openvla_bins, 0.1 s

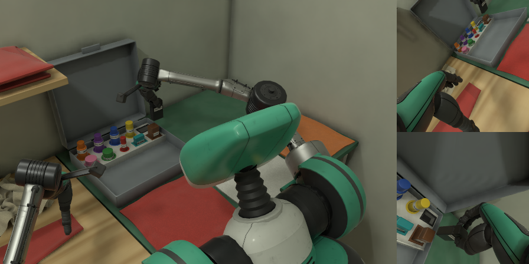R -142 -99 1292, 32 57 76, -56 -54 63, 17, tips 15 30 124, 24 61 126, 7 63 125, -10 43 56, -22 42 51. L -299 179 903, 0 83 56, 28 54 -80, 96, tips 15 12 123, 21 -106 124, 4 -106 125, -13 -107 122, -28 -104 102. Base. Camera 789, 0 -83 -56

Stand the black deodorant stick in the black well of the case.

117 129 131 128 128 128 7 128 128 128 128 128 128 128 128 128 128 128 128 128 128 128 128 128 128 128 128 128 255 128 128 128 128 128 128 128 128 128 128 128 128 128 128 128 128 128 128
